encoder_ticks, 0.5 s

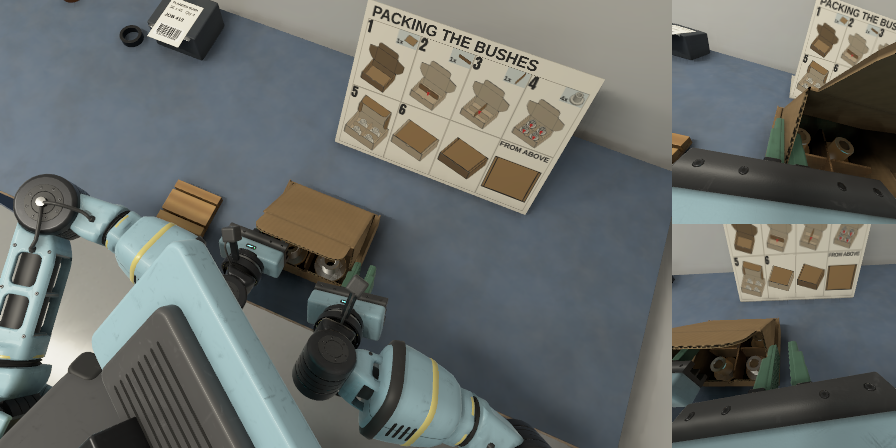R joints 134 45 -71 135 -123 99 71, 516 -161 158, 81 3 -59, 13 -98 13, 14. L joints 135 19 -99 121 -155 97 105, 579 32 91, 95 2 -31, 2 -100 3, 2. Torso joints 277. Base. Camera 298 -208 990, 31 14 -94, 40 -92 0
3568,2555,1238,3579,651,3171,2853,14,3589,2266,916,3419,288,3153,3240,2,277,0,0,2048

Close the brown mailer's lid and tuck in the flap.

3630,2582,1264,3489,748,3105,2522,50,3585,2266,915,3418,289,3153,3242,0,279,0,0,2048
